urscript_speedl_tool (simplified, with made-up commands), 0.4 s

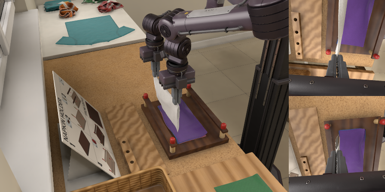R 15 595 987, 0 100 0, 95 0 32, 2. L 81 592 793, 0 100 0, 94 0 33, 2. Base. Camera 814, -3 58 81, 100 5 0

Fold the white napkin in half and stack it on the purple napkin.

right: speedl(in_tool([0.004, -0.008, 0.101, -0.01, 0.00, 0.02]), a=5)
right: rq_move(255)
left: speedl(in_tool([0.007, -0.013, 0.103, 0.01, 0.01, 0.02]), a=5)
left: rq_move(255)
set_base([0.000, 0.000, 0.000])
